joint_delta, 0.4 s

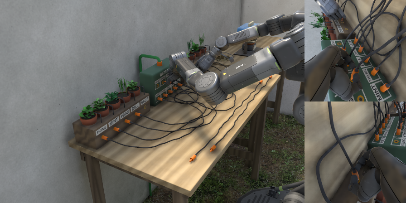R joints 68 43 -90 59 116 -32 -112, 634 -297 839, 64 -16 -76, 0 98 -20, 3, tips 18 33 107, 18 58 108, 6 45 63, -10 43 56, -22 41 51. L joints 55 20 -56 71 59 -48 -68, 633 47 907, 63 7 -77, 0 100 9, 3, tips 18 -33 107, 18 -58 108, 7 -45 63, -10 -43 56, -22 -42 51. Torso joints 350. Base. Camera -141 1270 1524, 53 -73 -44, -83 -56 -6

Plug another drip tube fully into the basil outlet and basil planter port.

R502488486477528502471497t500504498i501495497m500499500r500500500l501499501 L498495500486504509489497t501496498i501505497m500500500r500500500l500500500 B500500500
